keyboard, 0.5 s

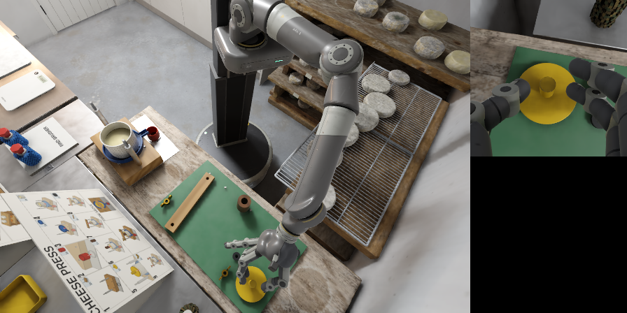R 102 775 13, -39 72 -58, -83 0 55, 42, tips 0 -34 176, 30 31 178, 0 31 178, -30 125 157. Base. Camera 856, 4 88 48, 100 -5 0

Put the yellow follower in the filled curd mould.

> a5 f20 s8 x25 thumb 0 12 -1 index 0 -12 -1 middle 0 -11 -1 ring 0 -1 0
